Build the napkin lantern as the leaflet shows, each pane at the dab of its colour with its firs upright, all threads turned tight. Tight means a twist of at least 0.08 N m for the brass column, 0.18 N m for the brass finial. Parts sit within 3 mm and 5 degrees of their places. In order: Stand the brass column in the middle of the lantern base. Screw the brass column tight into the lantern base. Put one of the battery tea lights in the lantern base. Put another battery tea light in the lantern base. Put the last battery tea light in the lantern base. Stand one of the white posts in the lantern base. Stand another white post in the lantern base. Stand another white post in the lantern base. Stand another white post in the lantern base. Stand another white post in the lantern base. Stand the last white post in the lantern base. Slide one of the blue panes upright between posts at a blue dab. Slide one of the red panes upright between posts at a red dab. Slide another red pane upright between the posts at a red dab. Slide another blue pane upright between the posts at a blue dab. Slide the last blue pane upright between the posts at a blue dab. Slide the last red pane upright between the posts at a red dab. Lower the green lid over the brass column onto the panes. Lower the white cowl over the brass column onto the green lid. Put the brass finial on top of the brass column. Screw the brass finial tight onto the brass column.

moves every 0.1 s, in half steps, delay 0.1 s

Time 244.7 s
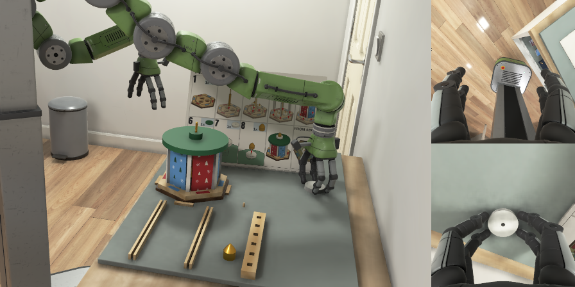C522 R575656576500600500468500595041t519472647i518529647m482529647r482471647e501572569 L445632675500600500565500424126t518574647i518426647m482426647r482574647e376589646

Rt500505499i500491498m500491498r500509498
R496498499t500508497i500487496m500487496r500513496
Rm500488497
Rt500506498i500490498m500491498r500511497
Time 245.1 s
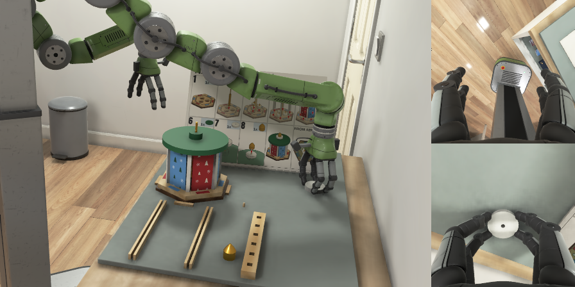C522 R575656576500600500468500595037t519474646i518527646m482526646r482473646e501572569 L445632675500600500565500424126t518574647i518426647m482426647r482574647e376589646

Rt500504499i500492498m500494498r500508498
R496496501
R496484501
R494468501m500493499
R488436502
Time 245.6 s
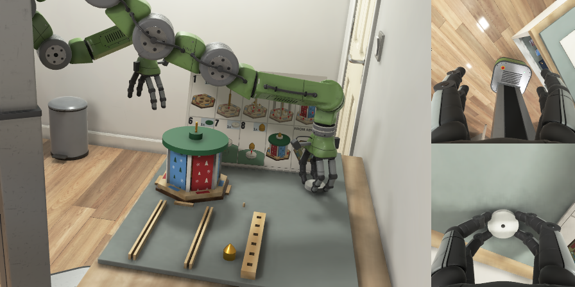C522 R575654576500600500468500595037t519474646i518527646m482527646r482473646e501573569 L445632675500600500565500424126t518574647i518426647m482426647r482574647e376589646

R478408504
R472384505t500506499i500491498m500492498r500510498
R469372506i500489497m500490497r500511497
R470366505t500508498i500488497m500489497r500513497
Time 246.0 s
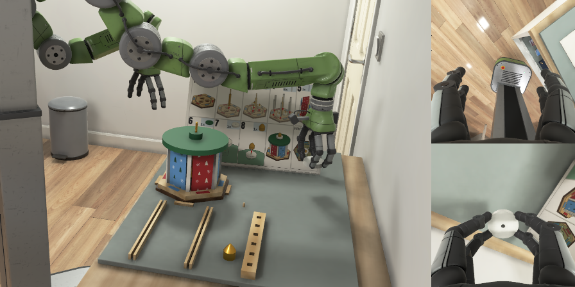C522 R571633576501600500468501595037t519474646i518527646m482527646r482473646e494574569 L445632675500600500565500424126t518574647i518426647m482426647r482574647e377589646

R470370505500498502500
R473380507
R476398504
R482432503
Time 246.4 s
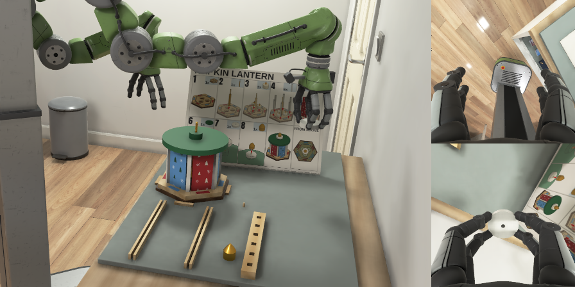C522 R565605578501600500467500594037t519474646i518527646m482526646r482473646e490563569 L445632675500600500565500424126t518574647i518426647m482426647r482574647e377589646

R490462502e498460500 Le502502500
R494484501t499506498i500490497m500492498r500510497
Rt499504499i500492498m500494499r500508498
hold
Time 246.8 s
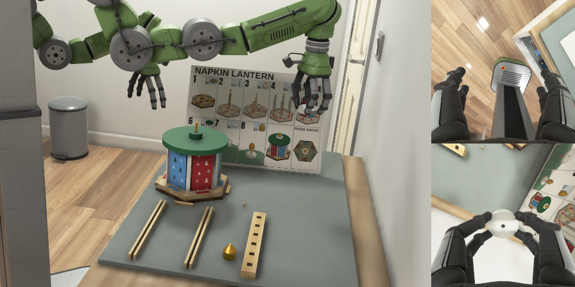C522 R564600578500600500467500594037t518474646i518527646m482527646r482473646e489558569 L445632675500600500565500424126t518574647i518426647m482426647r482574647e377590646

hold
R498496498
B493502500
B480506500
R492496499 B465510500
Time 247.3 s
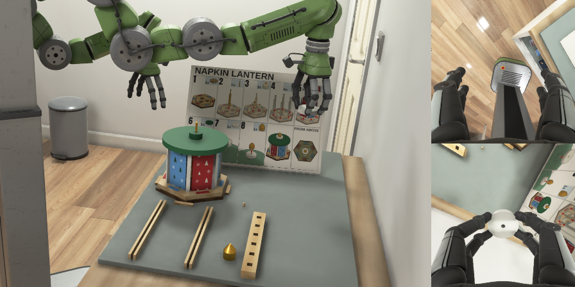C522 R563601578500600500467500594037t518474646i518527646m482527646r482473646e486557568 L444633675499600500565500424126t518574647i518426647m482426647r482574647e373590645

B454513500
B446515499
B443516499
B445516500
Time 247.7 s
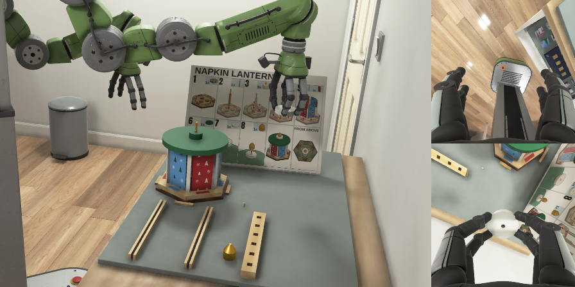C522 R544600573500600500467500594037t518474646i518527646m482527646r482473646e469557565 L426632671500600500565500424126t518574647i518426647m482426647r482574647e356589641

B450514500
B459511500
B472508500
B486505500
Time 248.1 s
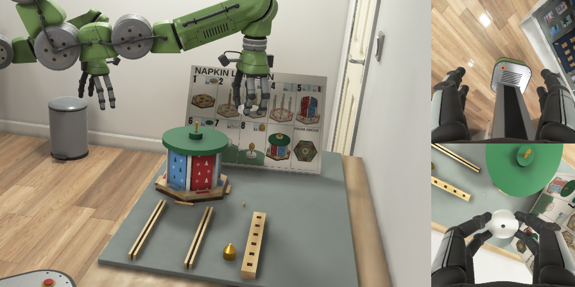C522 R521599568500600500467500594037t518474646i518527646m482527646r482473646e448557559 L403632665500600500565500424126t518574647i518426647m482426647r482574647e335590636

hold
hold
hold
hold
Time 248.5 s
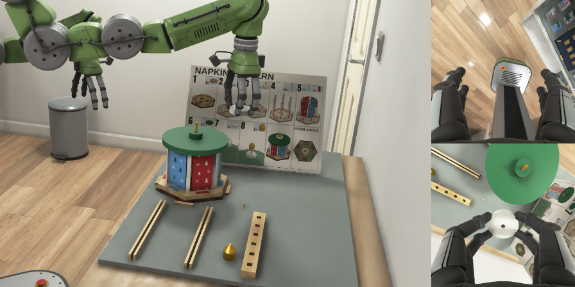C522 R519600567500600500467500594037t518474646i518527646m482527646r482473646e444558559 L400632665500600500565500424126t518574647i518426647m482426647r482574647e332590636

hold
hold
hold
hold
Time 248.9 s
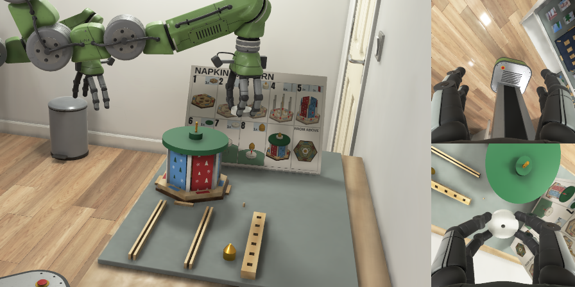C522 R518600567500600500467500594037t518474646i518527646m482527646r482473646e444558559 L400632665500600500565500424126t518574647i518426647m482426647r482574647e331590635

hold
R484502501
R460502501
R430506505
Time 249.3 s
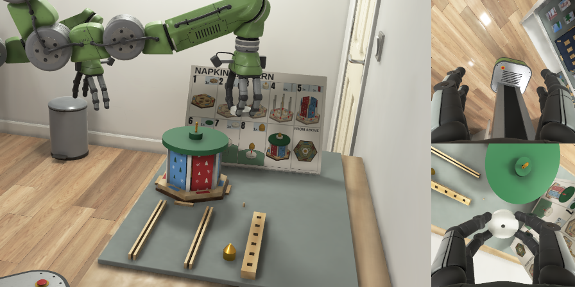C522 R517600567500600500467500594037t518474646i518527646m482527646r482473646e443558559 L400632665500600500565500424126t518574647i518426647m482426647r482574647e331590635

R406512509t500506499i499491498m499491498r499509498 L494498499
R396516511t500507498i499489497m499490497r499511497
R404516511t500508498i499488497m499489497r499512497
R432514508
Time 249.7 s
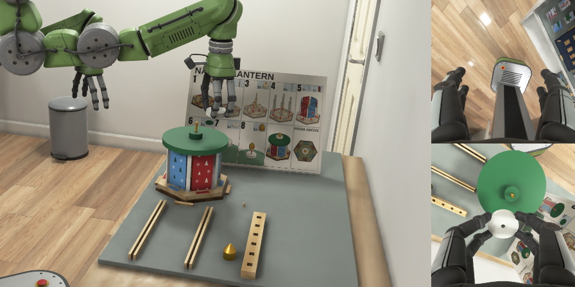C522 R497603569501600500467501594037t518474646i518527646m482526646r482473646e422566558 L400632665500600500565500424126t518574647i518426647m482426647r482574647e331590635

R462510505500498502500i499488497m499489497r499512497
R484508501i499488497m499489497r499512497
R494508499
R498506500e502508502
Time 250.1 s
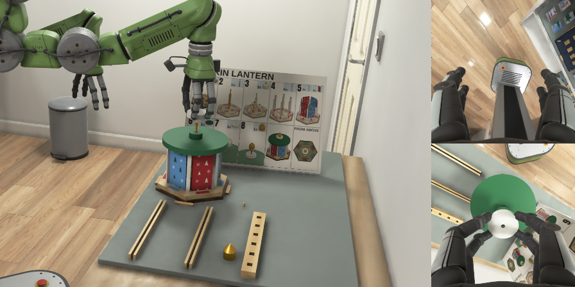C522 R490606570501600500466500594037t518474646i518527646m482526646r482473646e418568557 L400632665500600500565500424126t518574647i518426647m482426647r482574647e332590635

R498504500e504508501
R498504498e502504502
R498502498e502504500 Le502498500
hold
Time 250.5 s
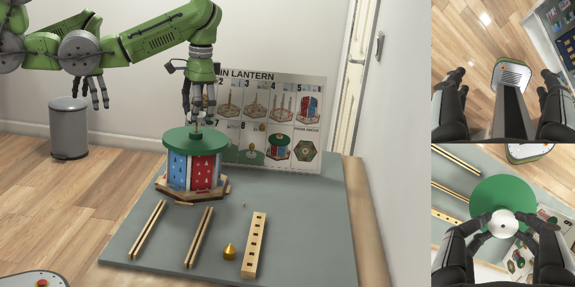C522 R490607570500600500466500594037t518474646i518527646m482526646r482473646e418569557 L400632665500600500565500424126t518574647i518426647m482426647r482574647e331590635

R498500500
hold
hold
hold
R498502498
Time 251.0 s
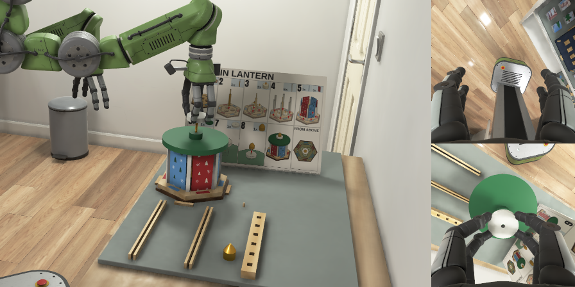C522 R490607570500600500466500594037t518474646i518527646m482526646r482473646e418569558 L400632665500600500565500424126t518574647i518426647m482426647r482574647e331590635

R498506498
R496510499
R496510499
R498510500
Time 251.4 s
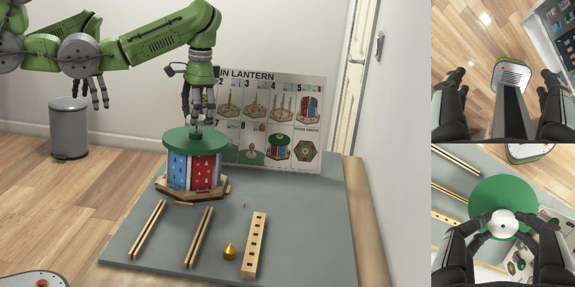C522 R490609570500600500466500594037t518474646i518527646m482526646r482473646e418570557 L400632665500600500565500424126t518574647i518426647m482426647r482574647e331590635

R498508500
R498510500
R498510500
R498510500
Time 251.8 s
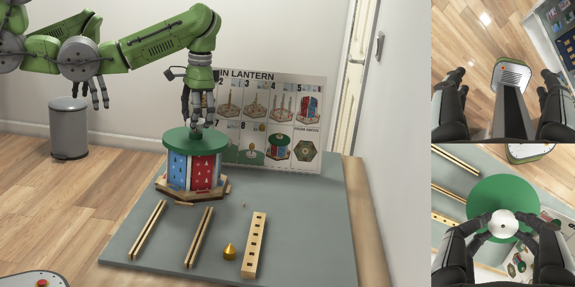C522 R490611570500600500466500594037t518474646i518527646m482526646r482473646e417572557 L400632665500600500565500424126t518574647i518426647m482426647r482574647e331590635

R498510498
R498510498
R498510500
R498510500
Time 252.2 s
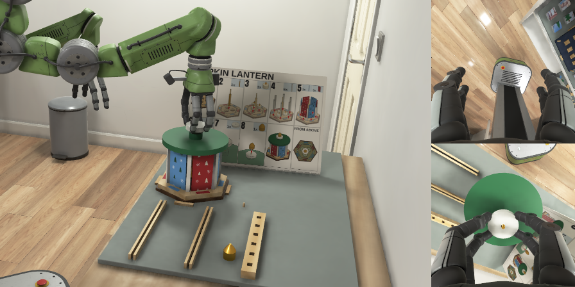C522 R490614570500600500466500594037t518474646i518527646m482526646r482473646e417574557 L400632665500600500565500424126t518574647i518426647m482426647r482574647e331590635

R498508500
R498508498
R498506498
hold
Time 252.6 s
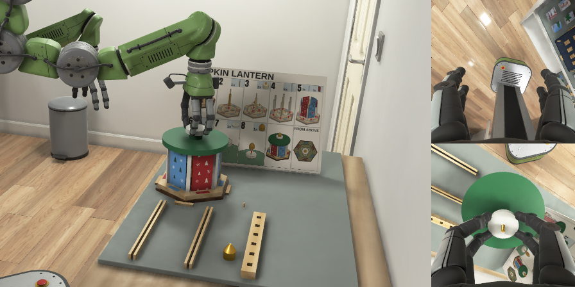C522 R490616570500600500466500594037t518474646i518527646m482526646r482473646e417576557 L400632665500600500565500424126t518574647i518426647m482426647r482574647e331590635

hold
Rt500505499i499493499m499494499r499507499
Rt500501500i500499500m500499500r500501500
Rt500499500i500501500m500501500r500499500
Rt500498500i500501500m500501500r500499500
Rt500498500i500502500m500502500r500498500
R498500500t500497500i500502500m500502500r500497500
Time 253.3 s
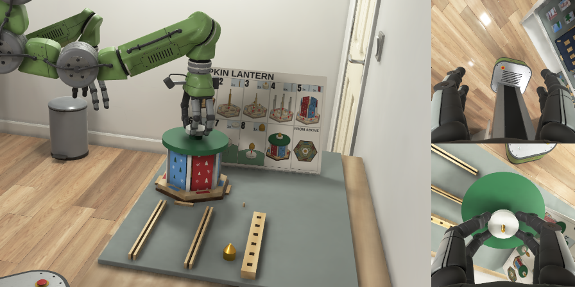C522 R490616570500600500466500594040t518472646i518529646m482528646r482471646e417576557 L400632665500600500565500424126t518574647i518426647m482426647r482574647e331590635

Rt500493500i500506500m500507500r500493500
Rm500506500r500495500
Rr500496500
hold
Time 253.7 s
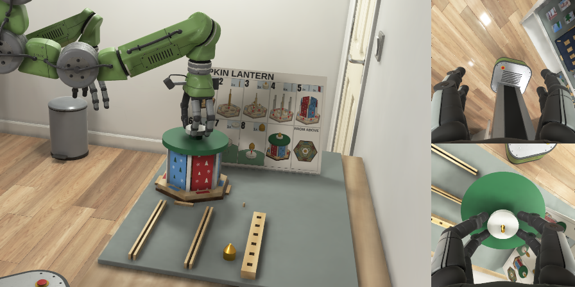C522 R490616570500600500466500594052t518466646i518534646m482534646r482466646e417576557 L400632665500600500565500424126t518574647i518426647m482426647r482574647e331590635

hold
R498494498
R498486498
R498476498500496500500
R493472493500484500500
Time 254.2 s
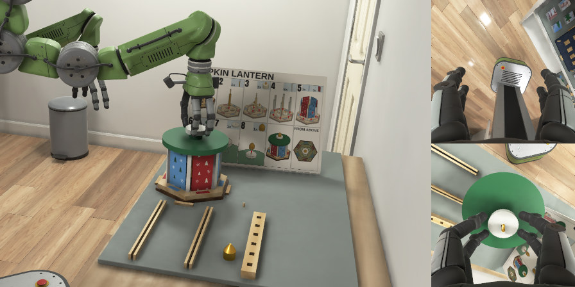C522 R490615570500600500466500594053t518465646i518535646m482535646r482465646e417575557 L400632665500600500565500424126t518574647i518426647m482426647r482574647e331590635

R481472475500460500500
R475478452498436500500e477484484
R479490429498420500500e484500479 Le500498500
R492504410500412502500e495510474 Le500496500
